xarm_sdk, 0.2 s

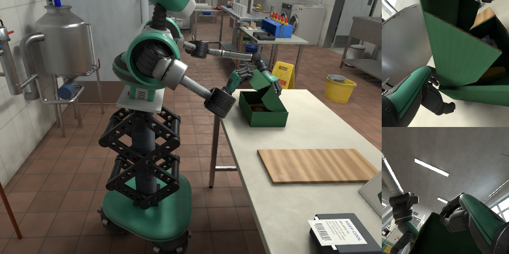R 501 136 967, 93 35 7, -7 0 100, 0, tips 16 41 123, 22 54 125, 5 58 125, -12 58 123, -27 55 109. L 641 186 836, 11 -18 -98, -53 82 -21, 60, tips 15 -9 124, 22 -83 125, 4 -84 125, -12 -85 121, -27 -87 109. Base. Camera 157 -1189 1402, 4 87 -49, 100 -2 3
right.set_servo_cartesian([500.7, 136.4, 966.7, 85.9, 1.4, 110.4])
right.set_gripper_position(0)
right.move_thumb(15.8, 41.4, 123.5)
right.move_index(22.0, 54.4, 124.8)
right.move_middle(4.6, 58.1, 125.3)
right.move_ring(-12.4, 58.4, 123.0)
right.move_little(-26.8, 55.2, 109.2)
left.set_servo_cartesian([640.5, 186.3, 835.9, -168.0, -0.6, -147.0])
left.set_gripper_position(529)
left.move_thumb(14.6, -8.9, 124.2)
left.move_index(21.7, -83.5, 125.4)
left.move_middle(3.8, -83.9, 125.1)
left.move_ring(-12.2, -84.8, 121.3)
left.move_little(-27.2, -86.5, 108.8)
base.move(0.0, 0.0, 0.0)

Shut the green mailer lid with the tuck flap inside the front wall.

right.set_servo_cartesian([505.9, 136.4, 958.8, 87.9, 0.8, 110.6])
right.move_thumb(17.8, 58.4, 116.5)
right.move_index(20.1, 44.4, 121.8)
right.move_middle(4.6, 50.1, 123.3)
right.move_ring(-12.4, 53.4, 121.0)
right.move_little(-26.8, 54.2, 109.2)
left.set_servo_cartesian([637.3, 185.0, 834.5, -167.9, -0.6, -148.2])
left.set_gripper_position(498)
left.move_thumb(14.8, -9.3, 123.9)
left.move_index(24.1, -76.0, 125.3)
left.move_middle(3.8, -84.1, 125.1)
left.move_ring(-12.2, -84.9, 121.3)
left.move_little(-27.1, -86.5, 108.8)
base.move(0.1, 0.0, 0.0)
